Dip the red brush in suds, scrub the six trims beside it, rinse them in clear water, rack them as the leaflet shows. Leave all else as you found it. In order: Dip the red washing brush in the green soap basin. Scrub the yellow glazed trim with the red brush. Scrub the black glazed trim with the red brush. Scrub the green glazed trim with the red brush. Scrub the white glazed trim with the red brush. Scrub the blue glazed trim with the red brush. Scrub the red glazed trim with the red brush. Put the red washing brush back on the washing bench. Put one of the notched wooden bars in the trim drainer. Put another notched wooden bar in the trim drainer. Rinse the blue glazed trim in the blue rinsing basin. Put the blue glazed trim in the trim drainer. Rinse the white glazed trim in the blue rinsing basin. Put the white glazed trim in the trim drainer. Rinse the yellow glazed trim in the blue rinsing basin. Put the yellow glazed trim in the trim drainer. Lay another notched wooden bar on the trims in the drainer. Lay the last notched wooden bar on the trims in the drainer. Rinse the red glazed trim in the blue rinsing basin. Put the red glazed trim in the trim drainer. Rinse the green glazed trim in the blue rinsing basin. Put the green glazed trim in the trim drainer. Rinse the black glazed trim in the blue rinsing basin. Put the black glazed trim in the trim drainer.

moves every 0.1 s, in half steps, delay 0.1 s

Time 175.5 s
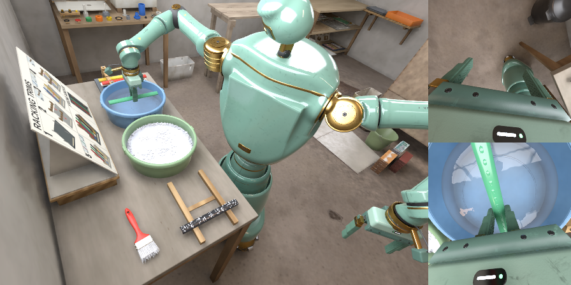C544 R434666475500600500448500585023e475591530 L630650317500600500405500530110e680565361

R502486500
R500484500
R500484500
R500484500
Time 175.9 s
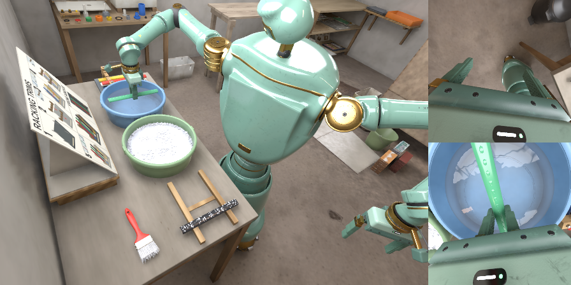C544 R435662475500600500448500585023e476590530 L630650317500600500405500530110e680565361

R500484502
R500484502
R500484502
R497482506
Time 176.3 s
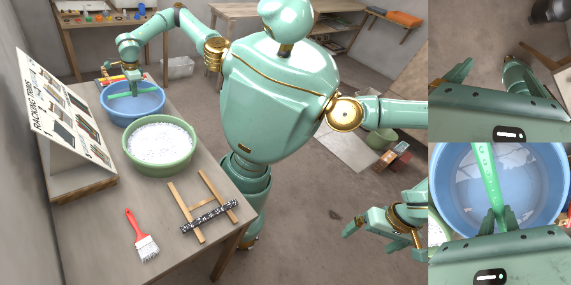C544 R435659475500600500448500585023e477589531 L630650317500600500405500530110e680565361

R481484525
R465488549e513500508
R451494571
R445500582
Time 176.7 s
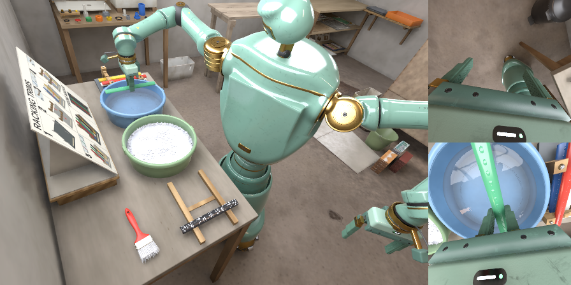C544 R426657487501600500448501585023e479588532 L630650317499600500405500530110e680565361

R441502585
R441500585e500502500
R440500587
R440500587
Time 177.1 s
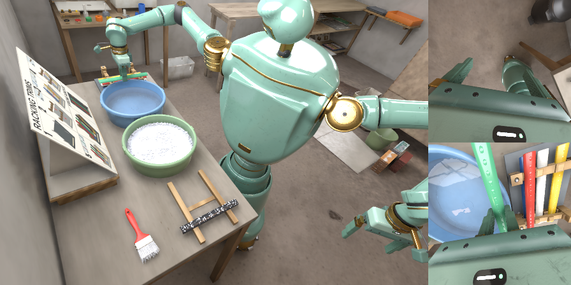C544 R416657503501600499448501585023e479588532 L630650317499600500405499530110e680565361

R438502587
R441502581
R454502567
R465500551
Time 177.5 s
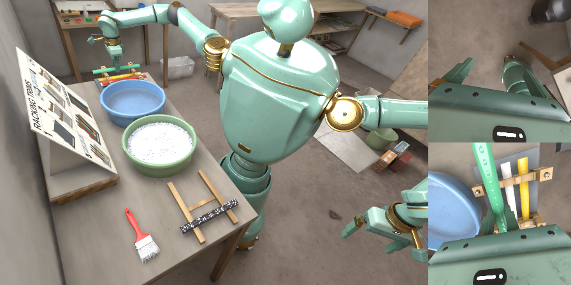C544 R404657520501600500448501585023e473588528 L630650317499600500405500530110e680565361

R481500527e489510492
hold
R500500500
R500498500
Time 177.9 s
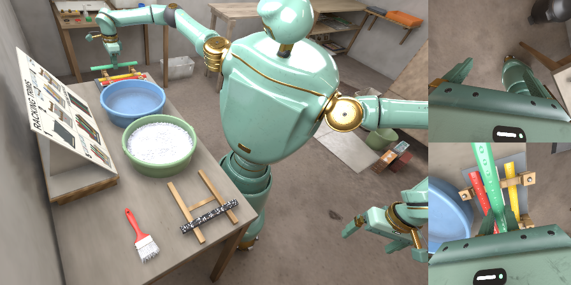C544 R402658523501600500448500585023e472590527 L630650317500600500405500530110e680565361

hold
hold
hold
R516518511
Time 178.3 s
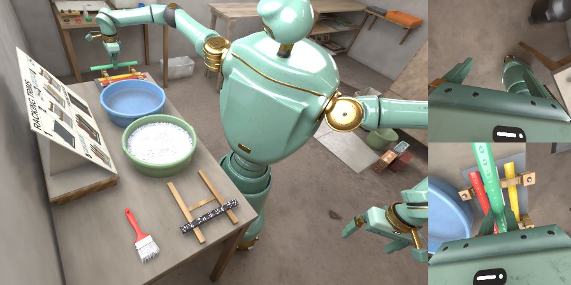C544 R402657523501600500448500585023e472590527 L630650317500600500405500530110e680565361

R531538520
R531550520
R522552512500500500500
R511546506
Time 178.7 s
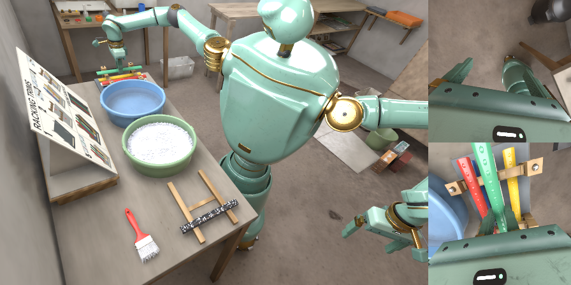C544 R408669527501600501448500585023e475591530 L630650317500600500405500530110e680565361

R504534503
Re496510499
R500504502
hold
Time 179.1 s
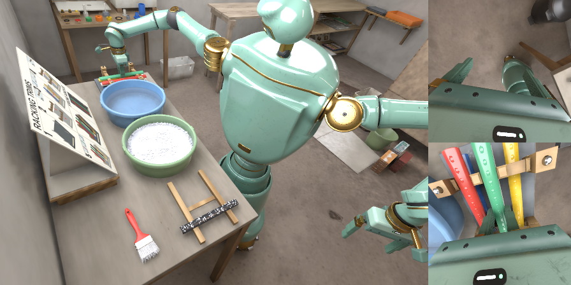C544 R408672527501600501448500585023e475593530 L630650317500600500405500530110e680565361

hold
R500498498500500500515
R502498500500500500509
hold
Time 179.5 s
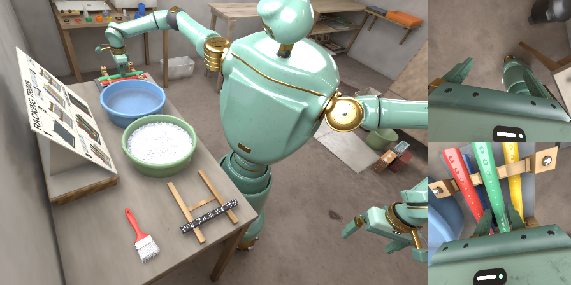C544 R408672527501600501448500585032e475593530 L630650317500600500405500530110e680565361

R500500500
hold
hold
hold
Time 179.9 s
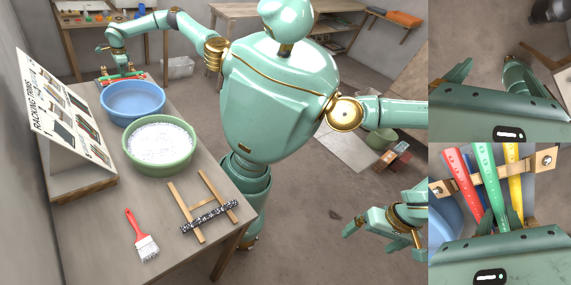C544 R408672527501600501448500585032e475593530 L630650317500600500405500530110e680565361

R502472500
R502446498
R506430487
R512430468e517478509
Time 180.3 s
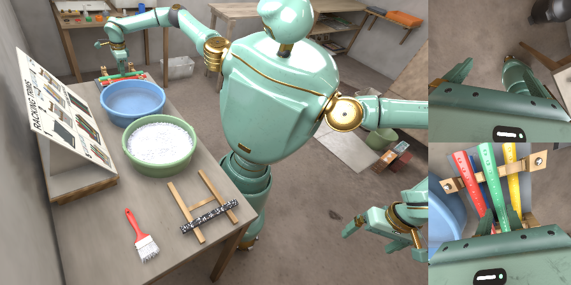C544 R408663526500600501448500585032e477589531 L630650317500600500405500530110e680565361

R523454439e517486509
R533484412e511494506
R537498401e506498503
R538500399e498504500
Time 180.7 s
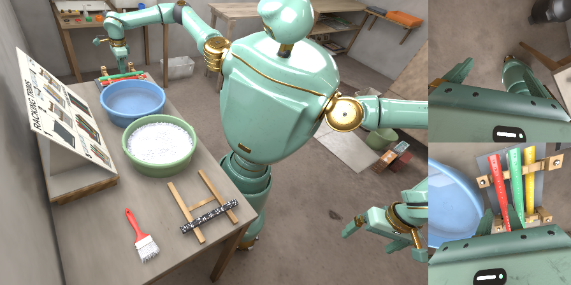C544 R414657509500600501448499585032e480587532 L630650317500600500405500530110e680565361

R538500399
R538500397
R540500397
R542500400
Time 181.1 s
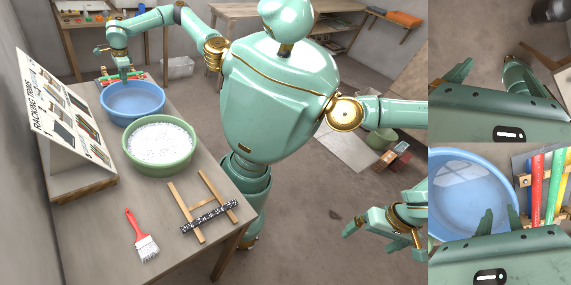C544 R422657488500600501448499585032e477588531 L630650317500600500405500530110e680565361

R543500402e469516480
R545500402
R545500402
R547500405
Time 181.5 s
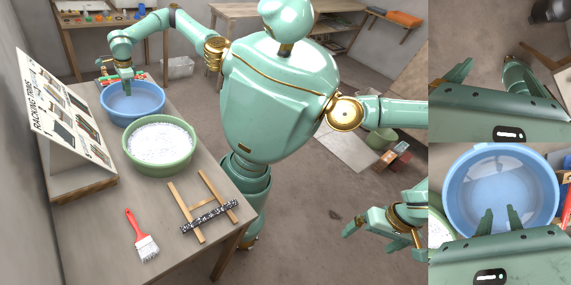C544 R431657466500600501448499585032e469590525 L630650317500600500405500530110e680565361

R549500405
R551500405
R553500406
R552498408
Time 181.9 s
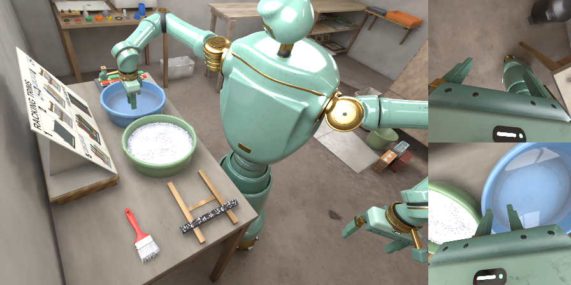C544 R441657446500600501448499585032e459594515 L630650317500600500405500530110e680565361

R554498408
R552500410
R552500408500498500500
R552500408e458520399
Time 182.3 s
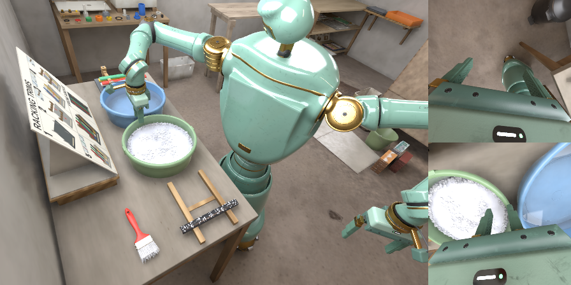C544 R454657423500600501447499585032e448601497 L630650317500600500405500530110e680565361

R552498408e467520399
R552498410e476520392
R556500410e482518391
R556500410
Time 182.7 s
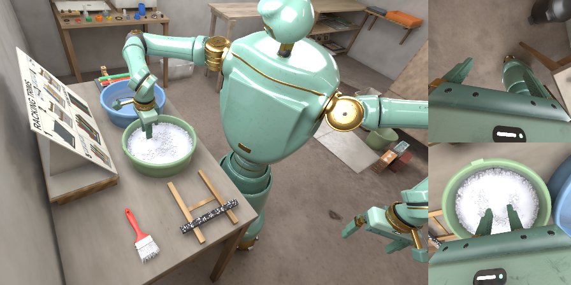C544 R464657406500600501447499585032e442605473 L630650317500600500405500530110e680565361

R556498410
R558498413
R560498413
R560500413
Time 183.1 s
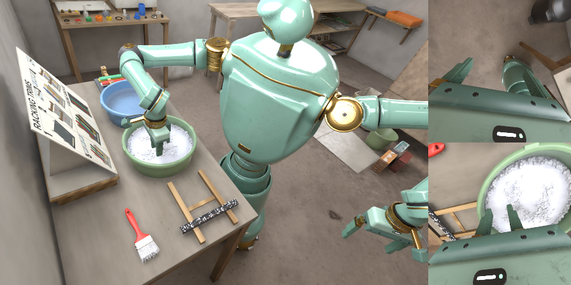C544 R478657384500600501447499585032e443607449 L630650317500600500405500530110e680565361

R562500413
R564500414
R564498414
R563498415
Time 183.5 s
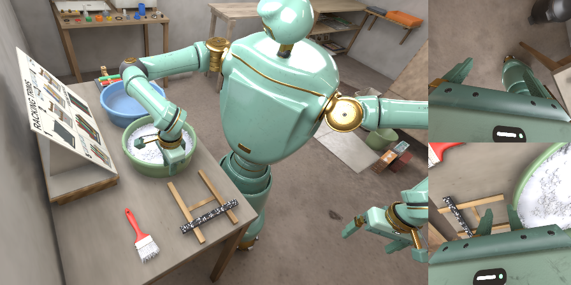C544 R491657365500600501447499585032e452608427 L630650317500600500405500530110e680565361

R565500418
R567500418
R567498418
R564498422
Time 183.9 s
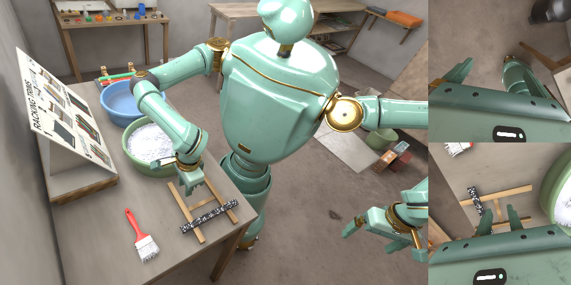C544 R504657349500600501447499585032e466607409 L630650317500600500405500530110e680565361

R552500436
R537500452
R519500473
hold
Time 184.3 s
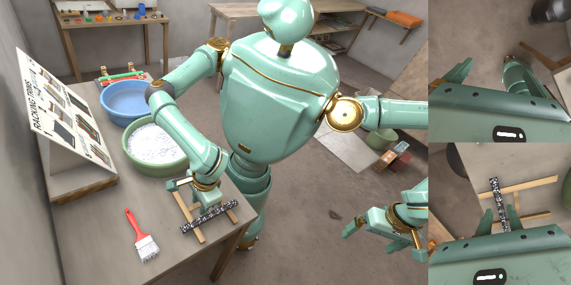C544 R512657338500600501447499585032e477606400 L630650317500600500405500530110e680565361

hold
hold
hold
hold
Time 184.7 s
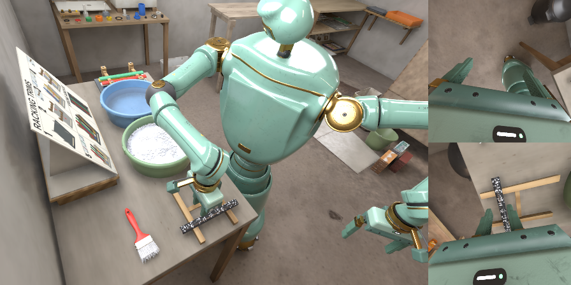C544 R512657338500600500447500585032e477606400 L630650317500600500405500530110e680565361

hold
R514518511
R529540519
R540560525e509552506
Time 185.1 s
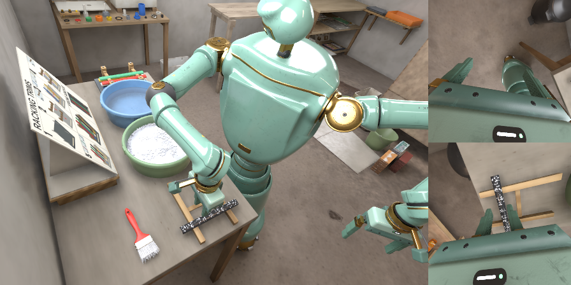C544 R515662340500600500447500585032e477609401 L630650317500600500405500530110e680565361

R546570528
R540572525
R525566519498500500500
R512556510e505522505
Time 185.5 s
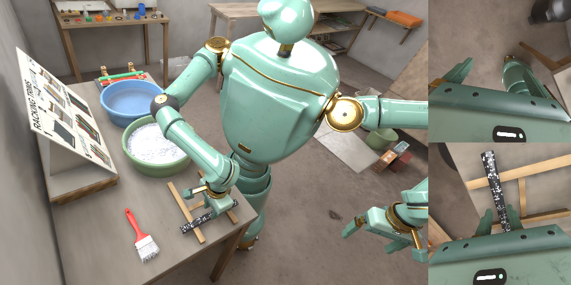C544 R523677345500600500447500585032e480620402 L630650317500600500405500530110e680565361

R503544505e504512503
R500524500
hold
hold
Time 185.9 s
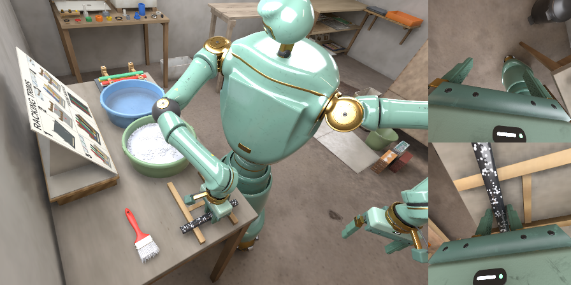C544 R524683345500600500447500585032e480622403 L630650317500600500405500530110e680565361

R500498502500500500468
hold
hold
R500500500
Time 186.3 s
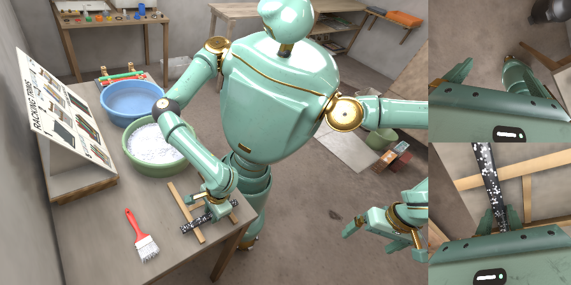C544 R524683346500600500447500585027e480622403 L630650317500600500405500530110e680565361

hold
hold
hold
hold
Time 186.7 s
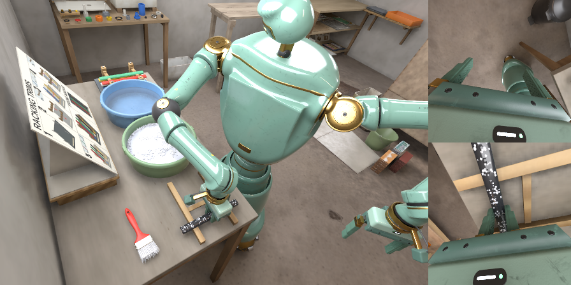C544 R523683345500600500447500585023e480622403 L630650317500600500405500530110e680565361

R500472500
R500444500
R500420502
R497410506
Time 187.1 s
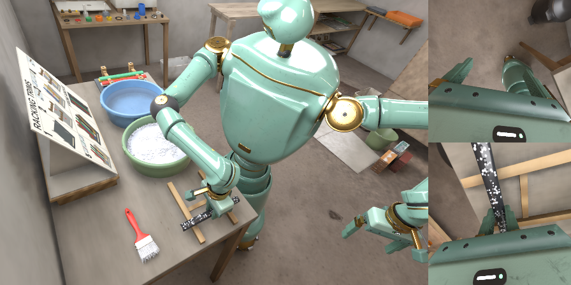C544 R523670345500600499447501585023e478616402 L630650317500600500405500530110e680565361

R481410519
R461424536
R438456554
R424484566
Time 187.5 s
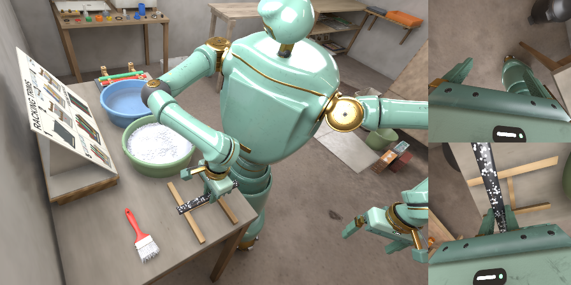C544 R516657352500600499447501585023e469607407 L630650317499600500405499530110e680565361

R418498573
R420500576
R422500578
R424500578
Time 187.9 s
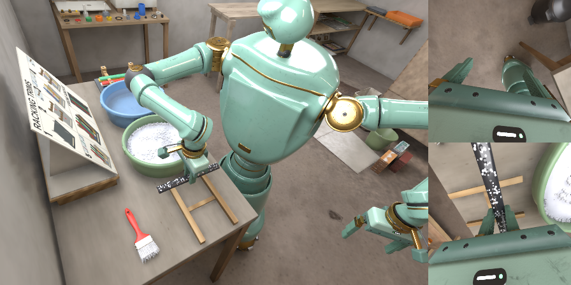C544 R499657368500600499447501585023e453606424 L630650317499600500405499530110e680565361

R425502580
R427502585e456502602
R432500586
R434500588
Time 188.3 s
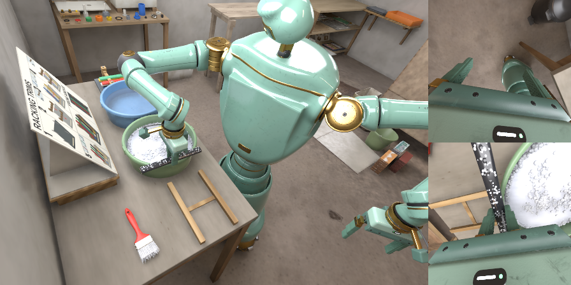C544 R484657386500600499447501585023e444606446 L630650317499600500405499530110e680565361

R436500590
R438502591
R438502591
R436500590
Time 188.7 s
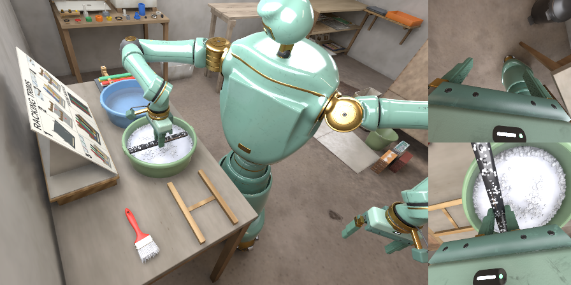C544 R471657405500600499447501585023e441604471 L630650317499600500405499530110e680565361

R436500590
R440500591
R441500593
R445500594
